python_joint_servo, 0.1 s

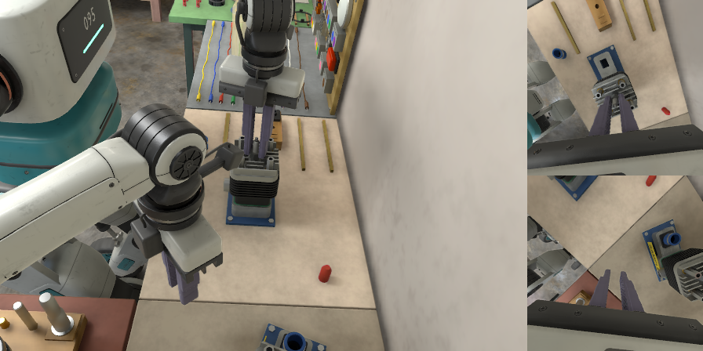R joints 123 79 -113 126 -80 94 7, 340 -340 138, 0 0 -100, 63 -78 0, 22. L joints 105 1 -93 80 -75 90 -26, 431 -65 161, 0 0 -100, 97 -25 0, 17. Torso joints 278. Base. Camera 417 -621 644, 4 71 -70, 100 2 8
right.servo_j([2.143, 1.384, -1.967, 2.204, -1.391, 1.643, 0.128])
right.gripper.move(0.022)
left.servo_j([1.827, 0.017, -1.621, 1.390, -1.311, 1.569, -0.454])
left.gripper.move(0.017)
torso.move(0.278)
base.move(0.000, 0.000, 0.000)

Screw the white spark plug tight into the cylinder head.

right.servo_j([2.143, 1.383, -1.967, 2.204, -1.391, 1.643, 0.129])
left.servo_j([1.801, 0.015, -1.588, 1.387, -1.345, 1.602, -0.919])
left.gripper.move(0.008)
